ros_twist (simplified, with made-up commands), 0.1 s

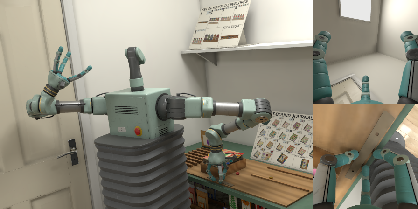R 281 -243 26, 1 0 -100, -96 28 -1, 36, tips 0 -26 147, 23 13 147, -23 13 146. L -263 78 720, 53 -39 75, 43 -64 -64, 142, tips 0 82 147, 71 -41 147, -71 -41 147. Base. Camera -1237 -1199 756, 74 64 -17, 64 -76 -11

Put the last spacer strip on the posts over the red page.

right_twist: {linear: {x: 0.000, y: 0.000, z: 0.000}, angular: {x: 0.00, y: 0.00, z: 0.00}}
right_gripper: {position: 0.028}
right_thumb: {thumb_x: 0.000, thumb_y: 0.017, thumb_z: 0.000}
right_index: {index_x: -0.010, index_y: -0.009, index_z: 0.000}
right_middle: {middle_x: 0.014, middle_y: -0.007, middle_z: 0.000}
left_twist: {linear: {x: -0.003, y: -0.001, z: 0.000}, angular: {x: 0.00, y: 0.00, z: 0.00}}
left_gripper: {position: 0.142}
left_thumb: {thumb_x: 0.000, thumb_y: 0.000, thumb_z: 0.000}
left_index: {index_x: 0.000, index_y: 0.000, index_z: 0.000}
left_middle: {middle_x: 0.000, middle_y: 0.000, middle_z: 0.000}
cmd_vel: {linear: {x: 0.000, y: 0.000}, angular: {z: 0.00}}
